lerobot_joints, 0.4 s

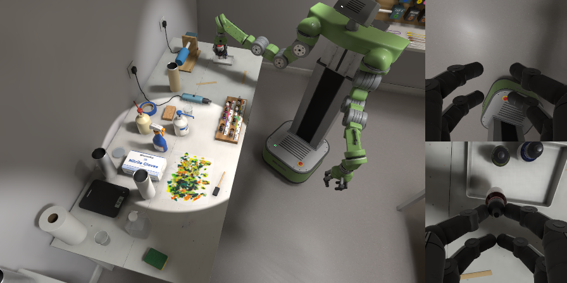R joints 78 35 51 23 125 141 -87, 196 -756 105, 0 -1 -100, -69 73 0, 13, tips 18 -14 147, 18 15 147, -18 8 144, -18 -8 144. L joints 23 19 80 12 56 -142 146, 559 393 122, 1 0 -100, 39 -92 0, 28, tips 19 22 146, 18 -22 146, -18 -22 146, -18 22 147. Torso joints 571. Base. Camera 1414 376 1328, -41 -40 -82, -71 70 1
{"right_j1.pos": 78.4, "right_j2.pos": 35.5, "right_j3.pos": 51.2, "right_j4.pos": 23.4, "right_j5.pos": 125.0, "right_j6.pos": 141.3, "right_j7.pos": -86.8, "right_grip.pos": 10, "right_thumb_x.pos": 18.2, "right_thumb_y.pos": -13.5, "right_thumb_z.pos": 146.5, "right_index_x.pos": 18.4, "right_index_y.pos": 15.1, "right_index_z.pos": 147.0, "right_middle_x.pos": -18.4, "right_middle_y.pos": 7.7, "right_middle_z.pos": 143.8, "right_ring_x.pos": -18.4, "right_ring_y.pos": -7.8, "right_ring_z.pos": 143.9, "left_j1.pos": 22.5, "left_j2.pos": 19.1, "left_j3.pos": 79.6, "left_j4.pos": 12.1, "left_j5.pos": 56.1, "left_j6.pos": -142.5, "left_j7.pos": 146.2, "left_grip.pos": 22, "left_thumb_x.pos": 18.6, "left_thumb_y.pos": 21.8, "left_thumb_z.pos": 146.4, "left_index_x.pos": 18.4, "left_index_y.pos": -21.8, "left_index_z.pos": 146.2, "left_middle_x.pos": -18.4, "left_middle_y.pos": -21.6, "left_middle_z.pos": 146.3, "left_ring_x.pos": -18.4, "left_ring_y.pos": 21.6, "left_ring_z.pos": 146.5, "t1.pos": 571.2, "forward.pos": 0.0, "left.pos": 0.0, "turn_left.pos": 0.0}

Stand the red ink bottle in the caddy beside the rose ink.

{"right_j1.pos": 77.2, "right_j2.pos": 20.7, "right_j3.pos": 72.7, "right_j4.pos": 21.0, "right_j5.pos": 116.5, "right_j6.pos": 152.0, "right_j7.pos": -94.2, "right_grip.pos": 0, "right_thumb_x.pos": 18.2, "right_thumb_y.pos": -3.5, "right_thumb_z.pos": 142.5, "right_index_x.pos": 18.4, "right_index_y.pos": 1.1, "right_index_z.pos": 141.0, "right_middle_x.pos": -18.4, "right_middle_y.pos": 2.8, "right_middle_z.pos": 141.8, "right_ring_x.pos": -18.4, "right_ring_y.pos": -2.7, "right_ring_z.pos": 141.9, "left_j1.pos": 22.4, "left_j2.pos": 19.1, "left_j3.pos": 79.7, "left_j4.pos": 12.1, "left_j5.pos": 56.1, "left_j6.pos": -142.5, "left_j7.pos": 146.3, "left_grip.pos": 22, "left_thumb_x.pos": 18.6, "left_thumb_y.pos": 21.9, "left_thumb_z.pos": 146.4, "left_index_x.pos": 18.4, "left_index_y.pos": -22.6, "left_index_z.pos": 146.2, "left_middle_x.pos": -18.4, "left_middle_y.pos": -21.1, "left_middle_z.pos": 146.2, "left_ring_x.pos": -18.4, "left_ring_y.pos": 21.4, "left_ring_z.pos": 146.7, "t1.pos": 571.3, "forward.pos": 0.0, "left.pos": 0.1, "turn_left.pos": 0.0}
